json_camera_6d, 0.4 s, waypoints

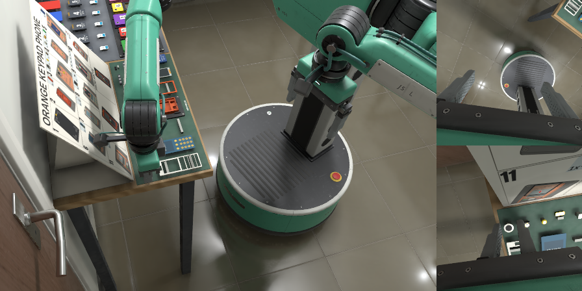R -176 66 1016, -9 58 81, -30 -79 53, 25. L 194 -66 861, -7 59 81, -61 -67 43, 110. Base. Camera 893, 7 -59 -81
{"right": {"position": [-0.176, 0.066, 1.016], "rotation": [-0.950, 0.194, -0.245, -0.300, -0.790, 0.534], "gripper": 0.025}, "left": {"position": [0.194, -0.066, 0.861], "rotation": [-0.791, 0.462, -0.401, -0.608, -0.666, 0.432], "gripper": 0.110}, "base": [0.000, 0.000, 0.000]}

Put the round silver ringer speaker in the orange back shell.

{"right": {"position": [-0.175, 0.069, 1.018], "rotation": [-0.950, 0.199, -0.239, -0.301, -0.787, 0.539], "gripper": 0.013}, "left": {"position": [0.194, -0.066, 0.861], "rotation": [-0.791, 0.461, -0.402, -0.608, -0.665, 0.433], "gripper": 0.110}, "base": [0.000, 0.000, 0.000]}
